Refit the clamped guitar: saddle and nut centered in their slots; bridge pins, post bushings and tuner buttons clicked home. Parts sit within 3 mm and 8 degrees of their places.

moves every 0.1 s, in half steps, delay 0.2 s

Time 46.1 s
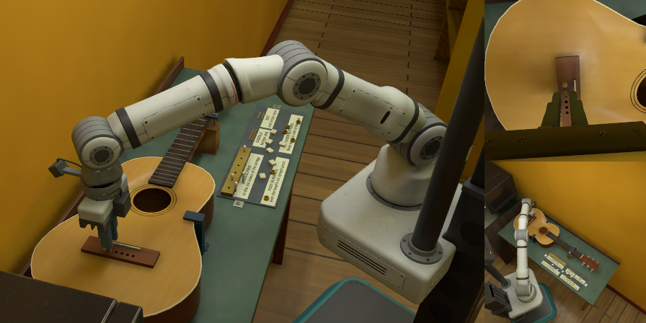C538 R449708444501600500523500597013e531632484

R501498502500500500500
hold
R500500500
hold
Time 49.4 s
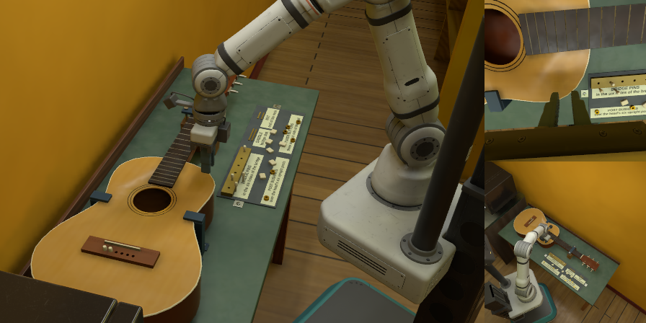C538 R495708510500600499524501597018e571593518

R555558579
R553568573
R547570565
R532568543
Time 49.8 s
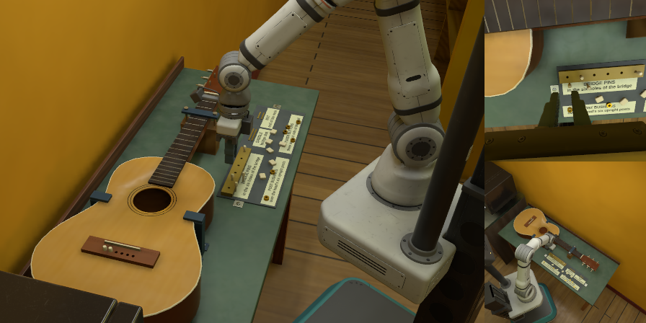C538 R507718527500600499524501597018e572592524

R515562522
R505550506
R501534502
R500516500
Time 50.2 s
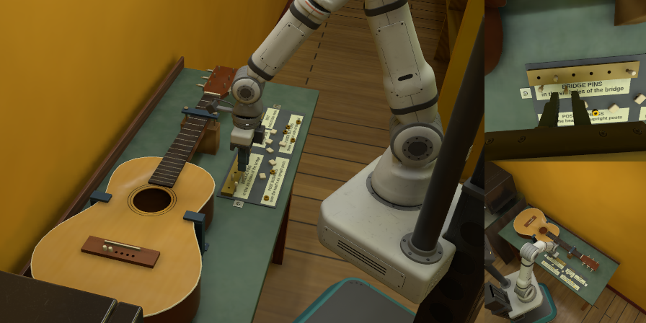C538 R513731535501600500524500597018e564596527

hold
hold
R500500500500500500482
hold
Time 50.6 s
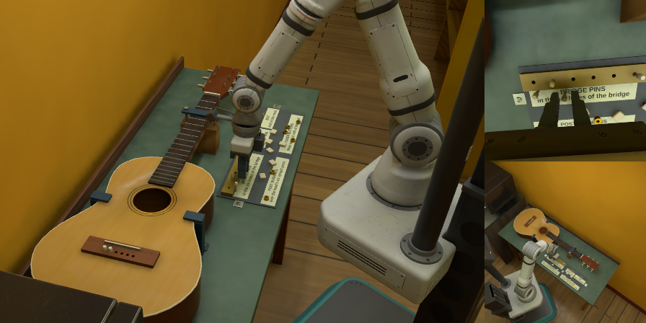C538 R513734535501600500524500597018e562597528

hold
hold
R499496498
R499482498
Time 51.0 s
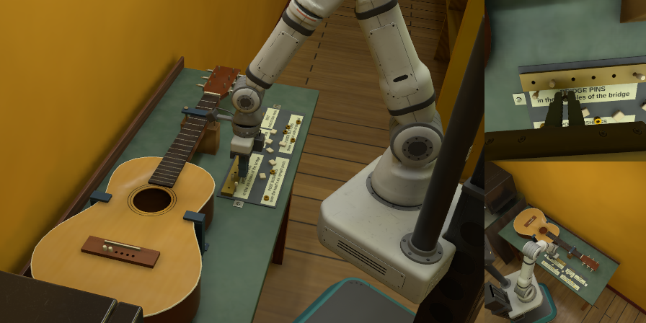C538 R513734535501600500524500597007e562597528

R499462496
R492434486
R482414471
R468410454
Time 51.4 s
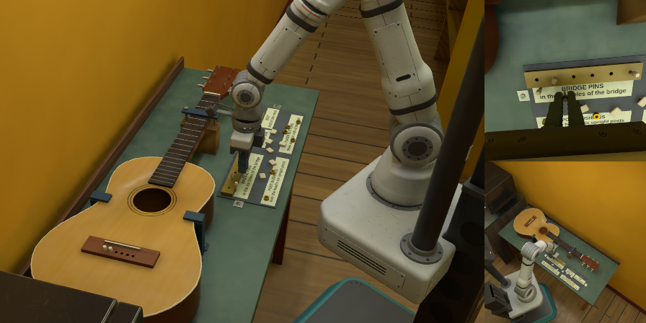C538 R512727534500600500524500597007e568594526

R460414440
R452422431
R449430426
R444448420
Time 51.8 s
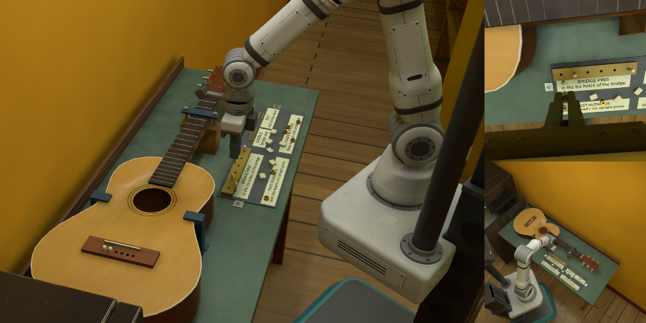C538 R504709523501600500524500597007e576591521

R439468413
R437486407
R434496404
R434500404
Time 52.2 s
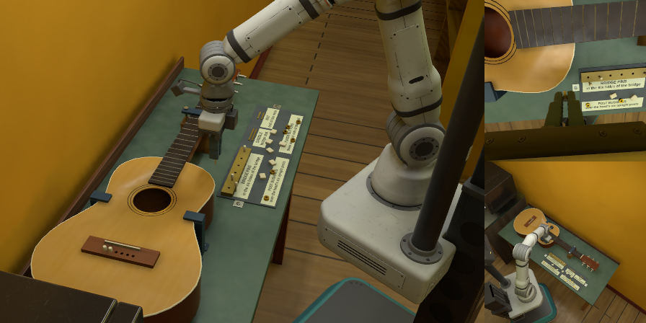C538 R492702505501600500524499597007e570593515

R435500406
R435500406
R437500405
R436502403
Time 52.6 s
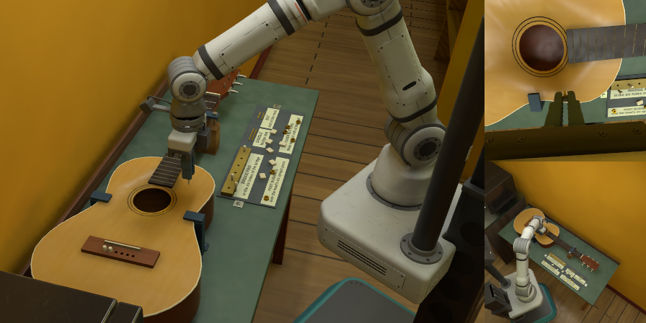C538 R479702486501600500524500597007e559599507

R434500404
R435500406
R435500406
R437500407
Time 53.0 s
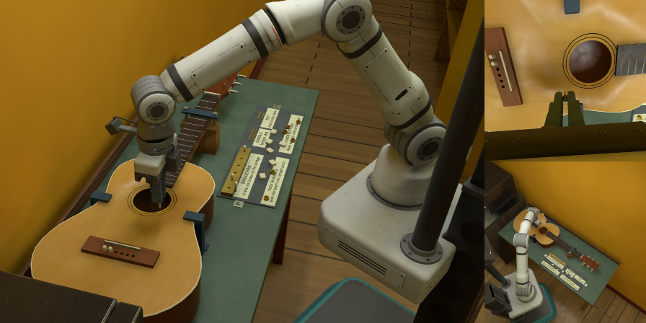C538 R466702466501600500523499597007e547609497

R439502411
R452502431
R467500452
R484498477
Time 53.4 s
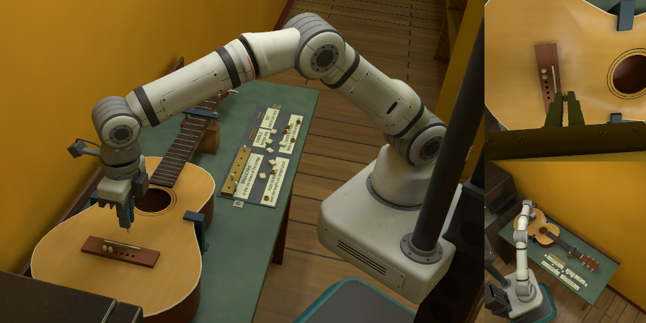C538 R454702448501600500523499597007e536624487

hold
hold
hold
hold
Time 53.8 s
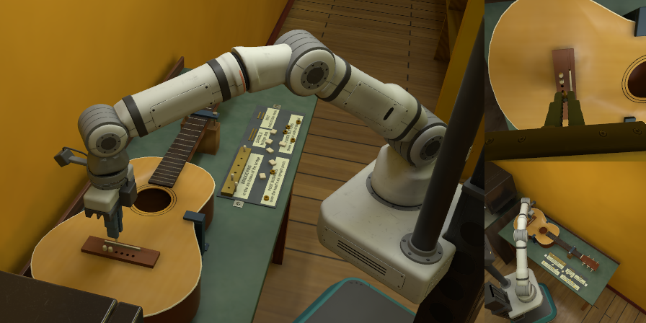C538 R452702445501600500523500597007e534627485

R498510497
R496520495
R497526492
R498526494
R500522497
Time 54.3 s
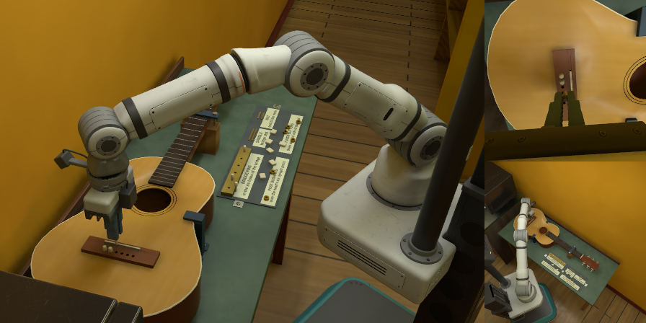C538 R451705445501600500523500597007e533628485

R500518500
R500516500
R500516500
R500512500
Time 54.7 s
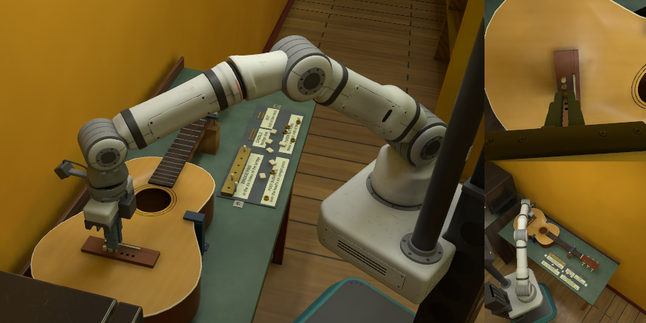C538 R451709444501600500523500597007e533630484

hold
hold
hold
R500504500500500500510
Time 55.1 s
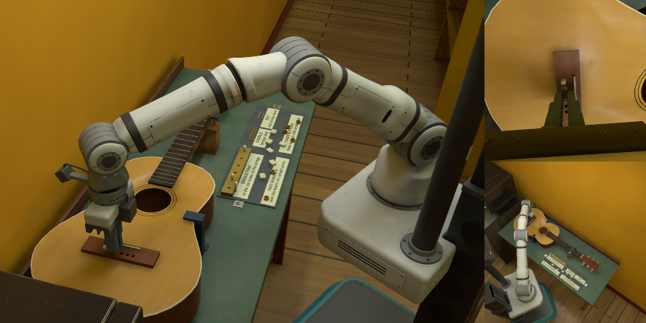C538 R451711444501600500523500597007e533630484

R500504500500500500506
hold
hold
R501498502
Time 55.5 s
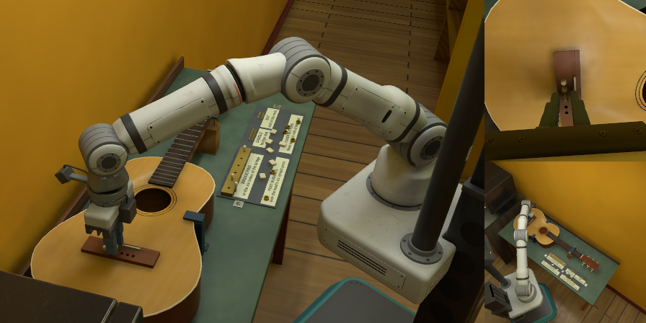C538 R451711444501600500523500597013e533630484

R500492500
R502486499
R503482498
R503484498
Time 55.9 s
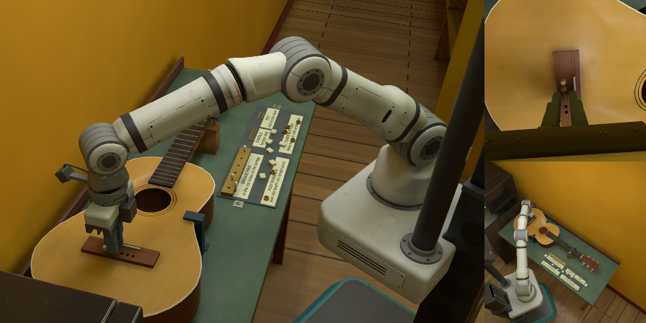C538 R451710444501600500523500597013e533630484

hold
R500496500
hold
R500498500500500500487
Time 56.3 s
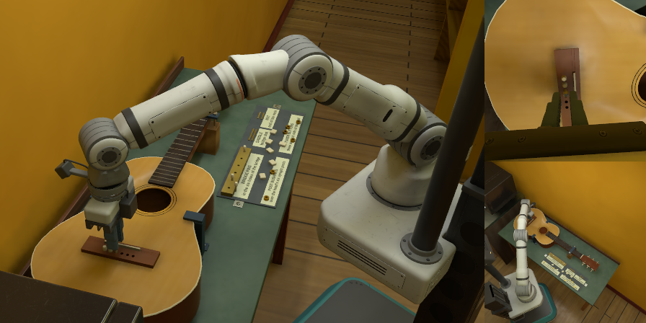C538 R452708444501600500523500597013e533629484

hold
R500500500
hold
R500506500
R500514500
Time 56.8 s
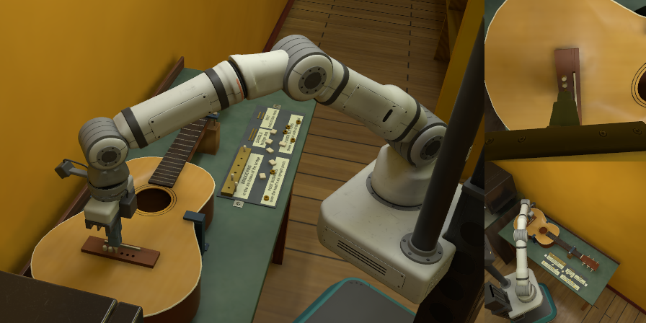C538 R452708444501600500523500597000e533629484

R500522500
R500526500
R501532502
R501538502
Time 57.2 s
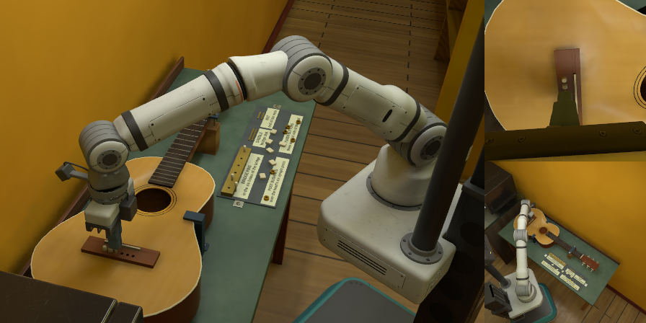C538 R452710444500600500523500597000e533630484

R501534502
hold
R501534502
hold
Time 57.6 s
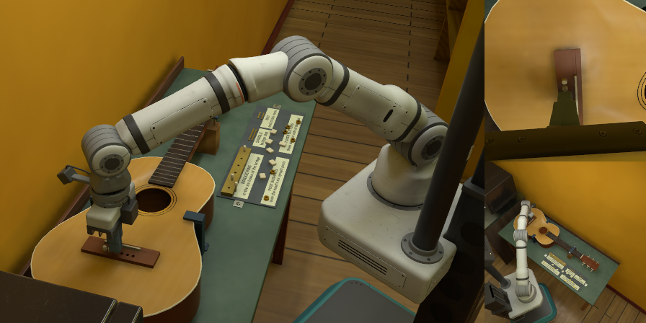C538 R452712444499600499523501597000e533630484

hold
R501516502
R503500508502500496518
R516486533
R534476565
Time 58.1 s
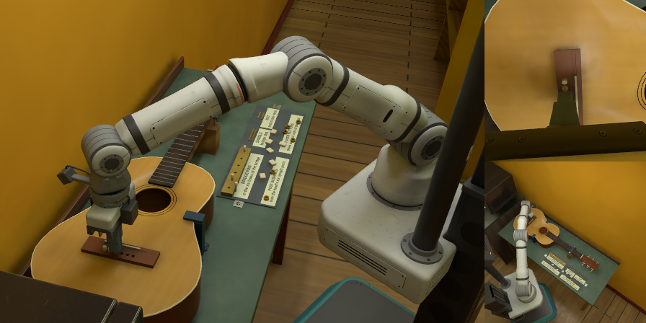C538 R452712444500600500523500597000e533629484

R547476588
R550490595
R551498600500500500500
R553498601
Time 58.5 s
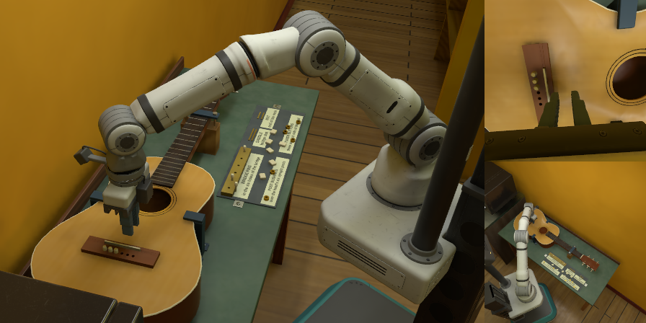C538 R460708460501600500523500597018e541616493

R553498601
R553500601
R553500601
R553498601
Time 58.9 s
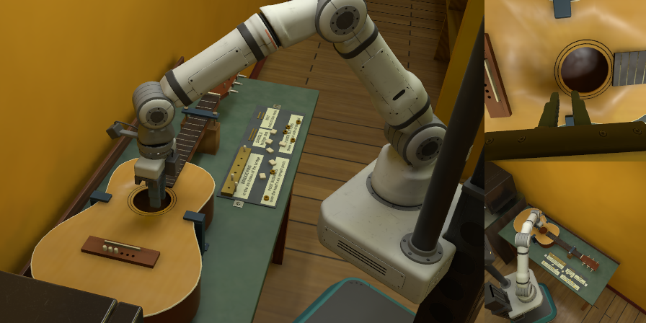C538 R470708480500600499524501597018e550605504

R551500600
R551500600
R551500600
R553500601
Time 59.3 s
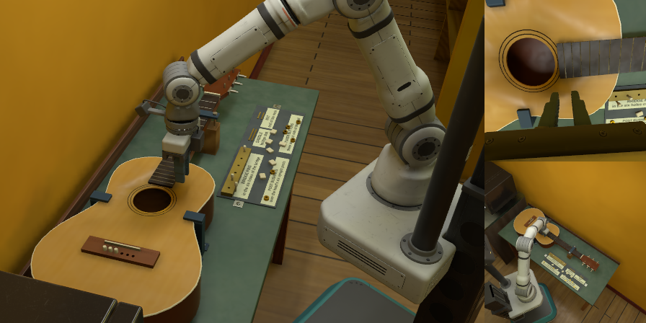C538 R481708501500600499524501597018e559598513

R551504600
R551510600
R550522598
R552530597
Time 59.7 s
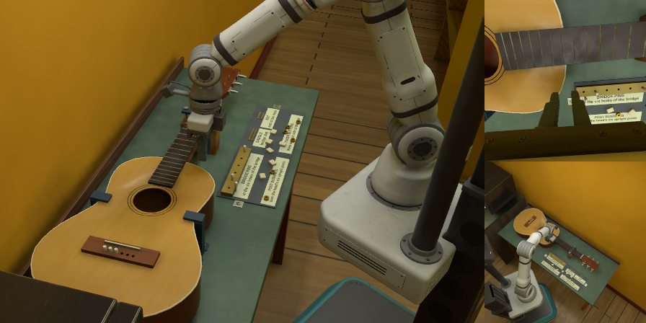C538 R491709522500600499524501597018e567594521

R550536595
R549538594
R546542594
R546542594
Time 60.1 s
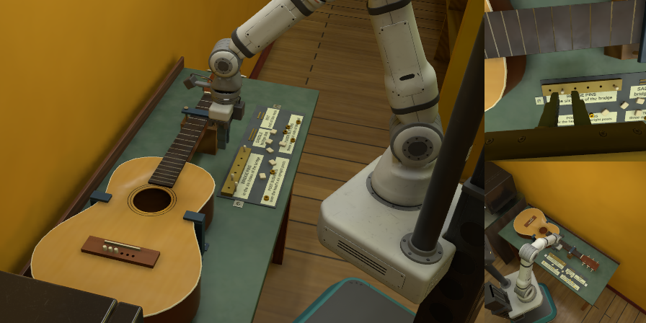C538 R502716541500600499524501597018e569593528

R547542591
R545544582
R529552556
R514556527
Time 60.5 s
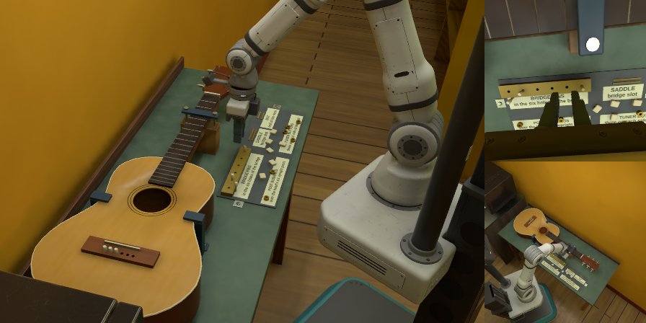C538 R511724560500600499524501597018e568595537

R503548508
R501532502
R500516500
hold
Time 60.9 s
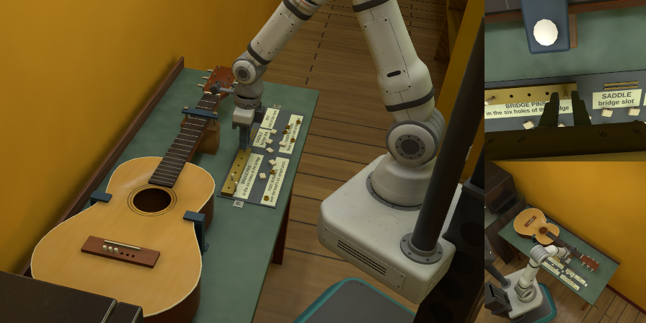C538 R513734564500600500524500597018e562599541

hold
hold
hold
R500498500500500500482
hold
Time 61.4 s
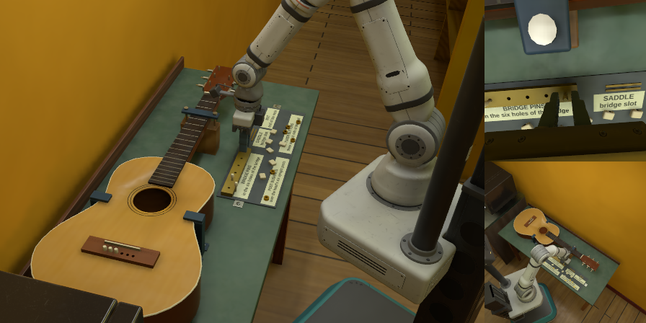C538 R513735563500600500524500597018e562599541

hold
hold
R500498500
R500482500
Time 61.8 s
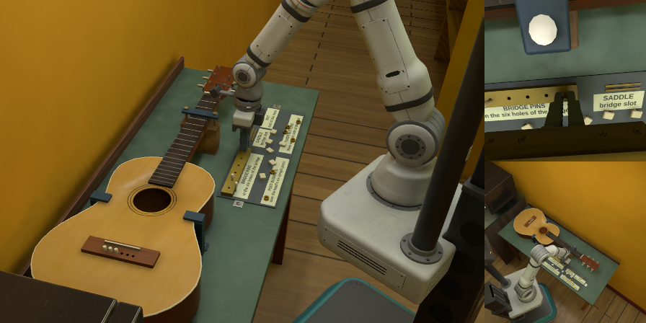C538 R513734563500600500524500597006e562599541

R497462492
R481446464
R466440432
R456438412
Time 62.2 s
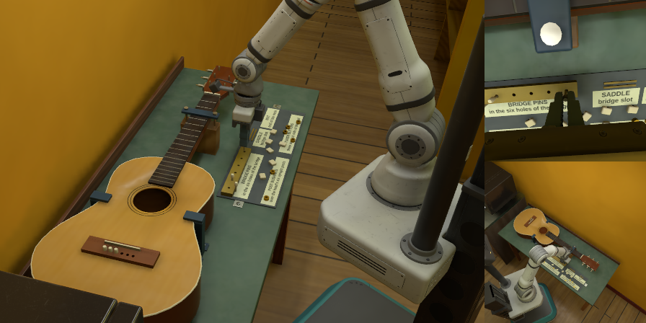C538 R512728561500600500524500597006e566596538

R455438408
R454438406
R454442406
R454442406
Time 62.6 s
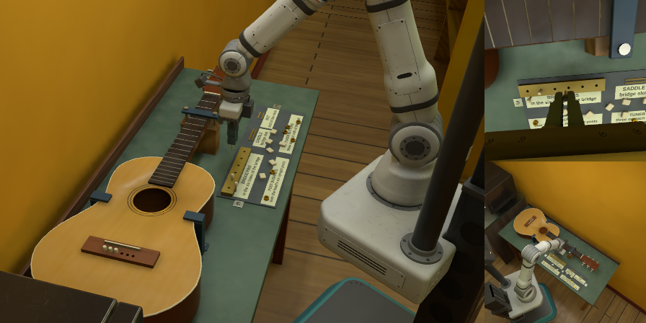C538 R502715543500600500524500597006e570593528

R454444406
R453454402
R450466399
R448482396
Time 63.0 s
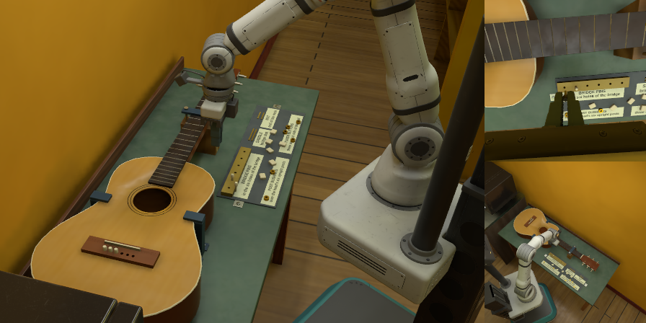C538 R493704523500600500524500597006e570593521

R447492394
R445498393
R445500393
R447502394
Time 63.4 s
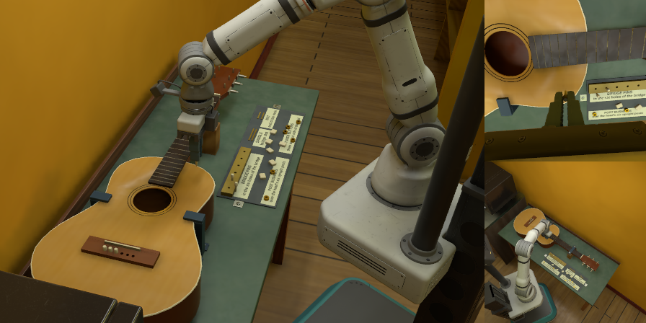C538 R482702501501600500524500597006e562597513

R448502393
R448500393
R445500393
R447500394
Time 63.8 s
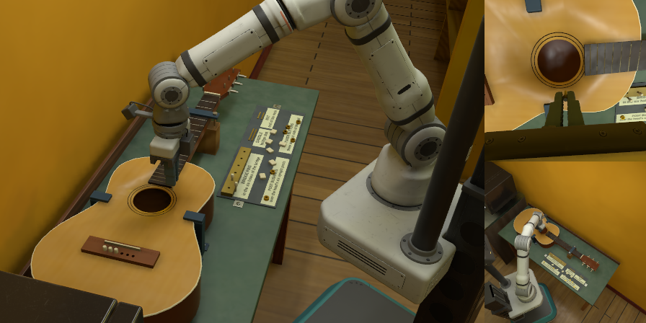C538 R471702479501600500523500597006e552604504

R448500393
R448500393
R450500399
R461500422
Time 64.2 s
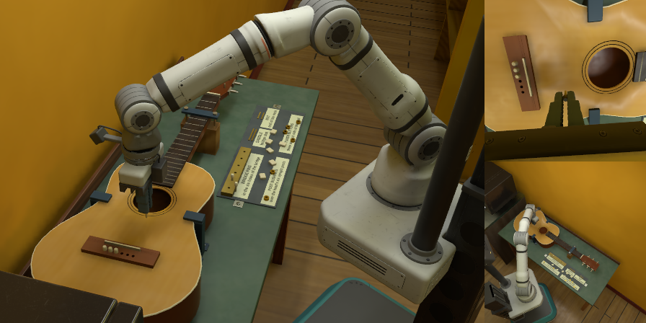C538 R461702457501600500523500597006e542615492

R473500447
R486500473
hold
hold
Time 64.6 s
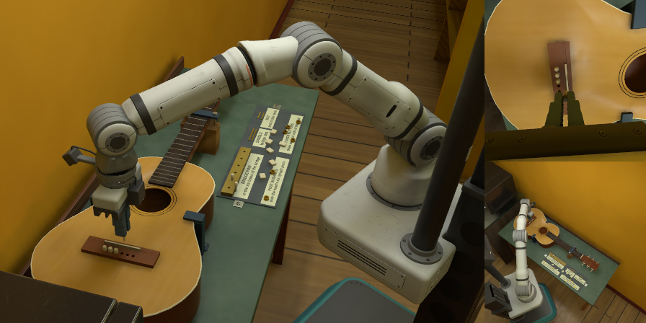C538 R455702445501600500523500597006e536624485

hold
hold
R499510496
R497520492
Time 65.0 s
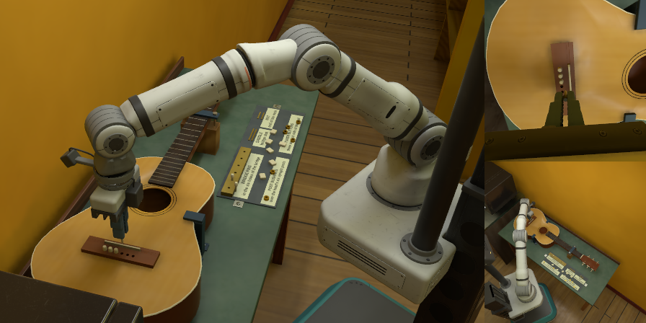C538 R454702445501600500523500597006e536624486

R495526491
R498526494
R500520497
R500516497
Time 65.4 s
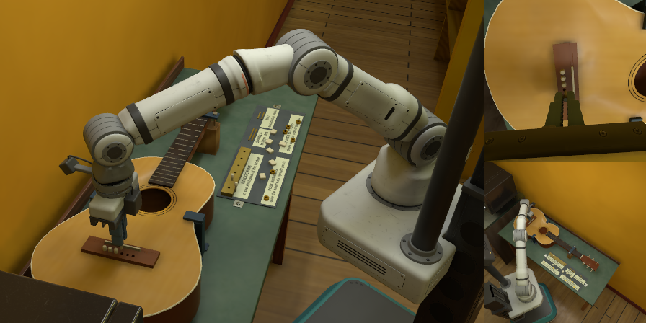C538 R454707444501600500523500597006e535627484

R499516498
R500518500
hold
hold
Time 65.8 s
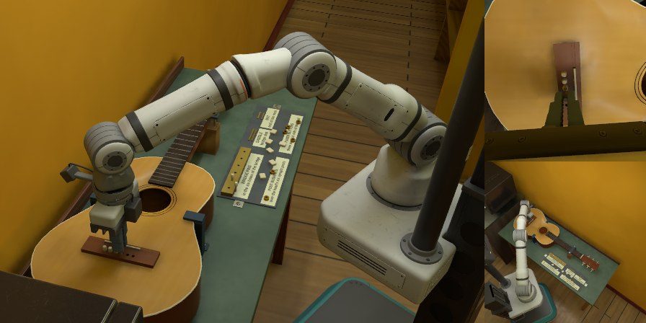C538 R454710443501600500523500597006e535628484

hold
R498504501500500500510
R498504501500500500507
hold
hold
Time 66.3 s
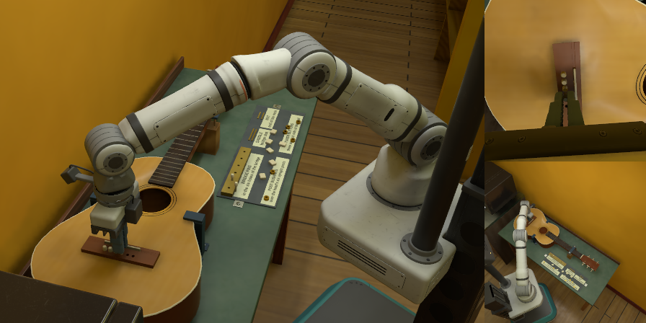C538 R454711443501600500523500597009e534628484

hold
R503492500
R503484500
R504480499
R503482498
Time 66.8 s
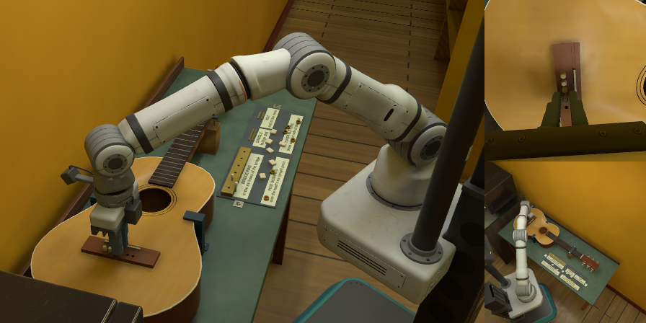C538 R454710443501600500523500597013e535627484

R502488499
hold
hold
R500500500500500500487
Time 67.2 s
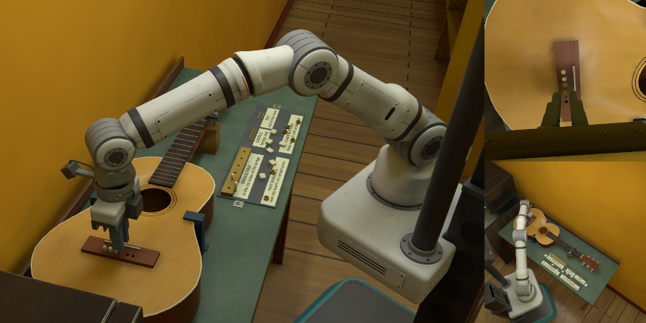C538 R455707443501600500523500597013e535626484

hold
hold
hold
R500502500
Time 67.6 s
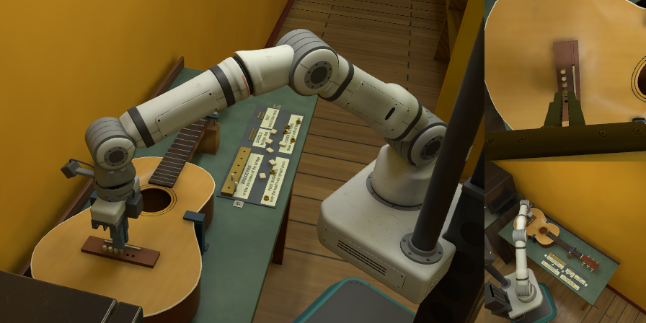C538 R455707443501600500523500597000e535626484

R500510500
R500520500
R500526500
R500530500
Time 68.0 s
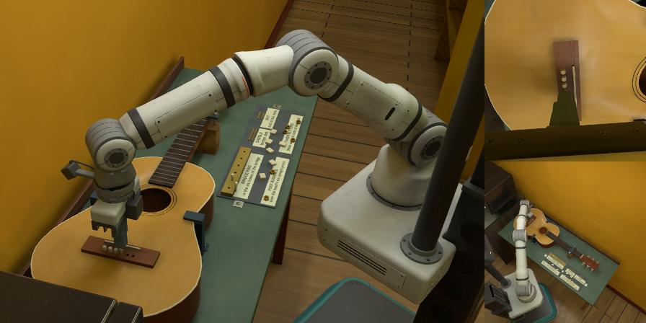C538 R454709443500600500523500597000e535627484

R501534502
R501540502
R500532500
hold
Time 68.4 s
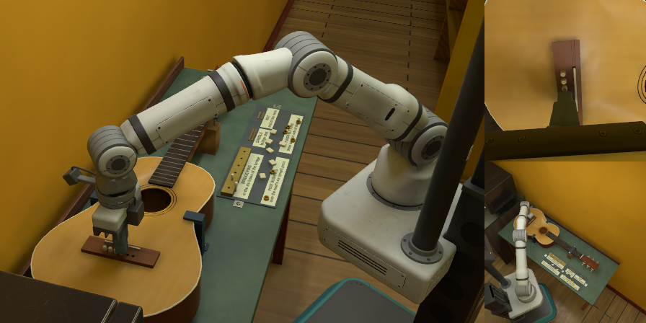C538 R455712443499600499523501597000e535627484

hold
R498516501
R502500506500500497518
R515486529
R533474558
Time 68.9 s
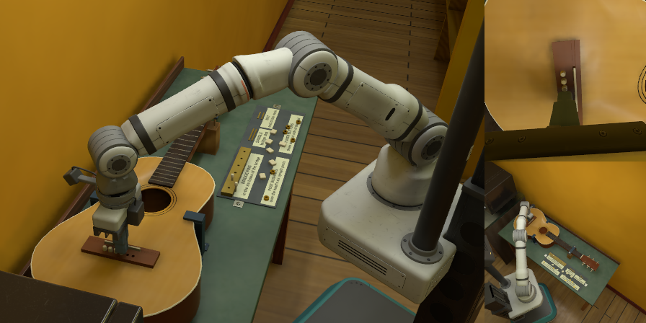C538 R455712443500600499523501597000e535627484

R548474582
R552488591
R554500597
R556500596502500499500
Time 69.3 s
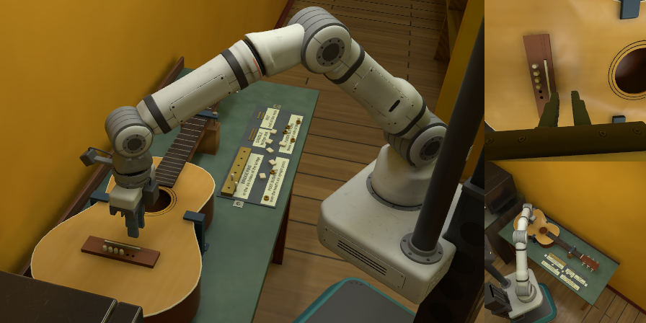C538 R463708458500600499523501597018e543614493

R556498596
R556498596
R556500596
R556500596
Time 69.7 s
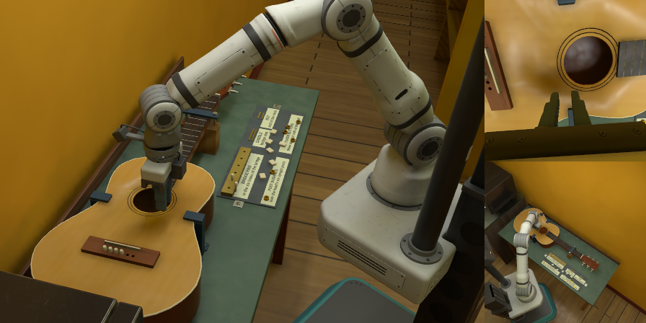C538 R474708478500600499524501597018e552604503

R555500594
R556498596
R556498596
R555502594
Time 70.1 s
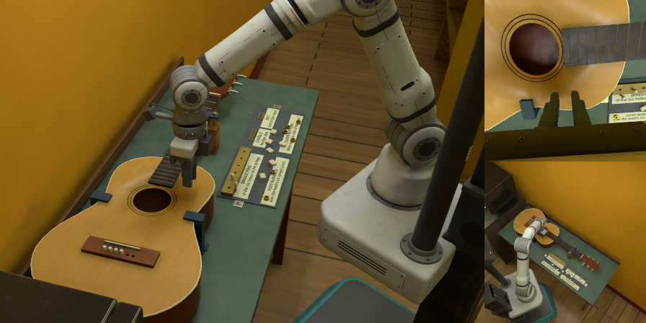C538 R485708497500600499524501597018e562597512

R554510593
R552522591
R550542585
R545562576
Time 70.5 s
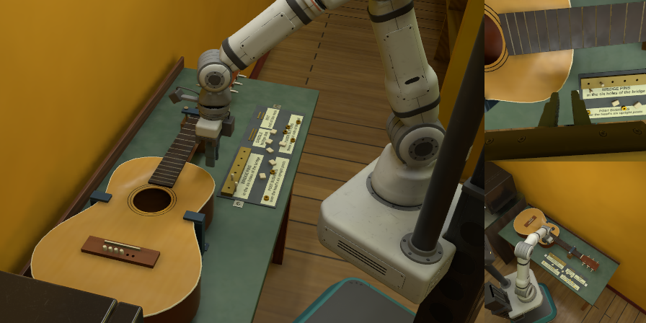C538 R496709517500600499524501597018e570593519

R537576565
R531578555
R520572535
R510562515
